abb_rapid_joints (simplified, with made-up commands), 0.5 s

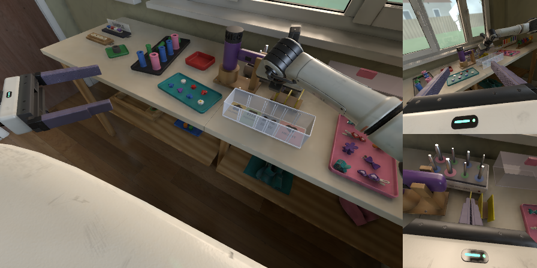R joints 79 -1 -81 58 -147 76 72, 711 -4 57, 70 -12 -71, -17 -99 0, 2. L joints -26 24 67 123 119 -78 124, 339 391 179, 81 -59 -7, -59 -80 -6, 128. Torso joints 212. Base. Head 25 52. Camera 138 32 425, 56 27 -78, 43 -90 0
T_ROB_R: MoveAbsJ [79.3,-1.0,-80.6,58.0,-146.6,76.1,72.3], v10, fine, tool0;
T_ROB_R: g_MoveTo 2.0;
T_ROB_L: MoveAbsJ [-26.2,23.8,66.6,123.4,118.6,-78.1,124.1], v10, fine, tool0;
T_ROB_L: g_MoveTo 128.0;
Set_torso [212.2];
Set_base [0.0,0.0,0.0];
Set_head [25.4,51.7];

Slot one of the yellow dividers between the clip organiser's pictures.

T_ROB_R: MoveAbsJ [83.6,0.2,-78.3,63.9,-143.8,83.0,72.0], v150, fine, tool0;
T_ROB_R: g_MoveTo 0.0;
Set_base [0.2,0.0,0.0];
